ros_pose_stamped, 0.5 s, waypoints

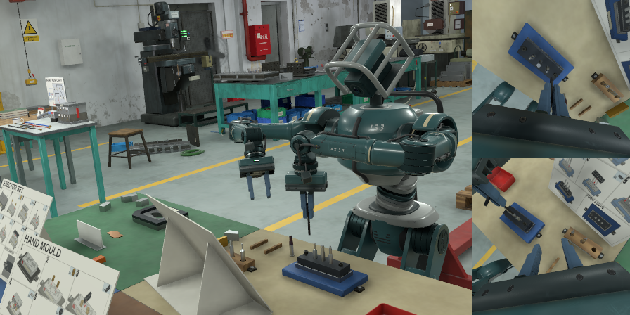R 420 -174 209, 39 48 -79, 76 -64 -1, 40. L 430 26 190, 0 0 -100, 47 -88 0, 5. Base. Camera 1513 945 703, -65 -72 -23, -73 68 -9
right_pose: {position: {x: 0.4199, y: -0.1736, z: 0.2094}, orientation: {x: -0.858, y: -0.397, z: -0.294, w: 0.141}}
right_gripper: {position: 0.0404}
left_pose: {position: {x: 0.4298, y: 0.0258, z: 0.1896}, orientation: {x: -0.970, y: -0.241, z: 0.001, w: 0.001}}
left_gripper: {position: 0.0053}
base: {forward: 0.0000, left: 0.0000, turn_left: 0.000}

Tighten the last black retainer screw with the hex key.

right_pose: {position: {x: 0.4199, y: -0.1736, z: 0.2094}, orientation: {x: -0.858, y: -0.397, z: -0.294, w: 0.142}}
left_pose: {position: {x: 0.4290, y: 0.0097, z: 0.1605}, orientation: {x: -0.758, y: -0.652, z: -0.002, w: 0.003}}
left_gripper: {position: 0.0001}
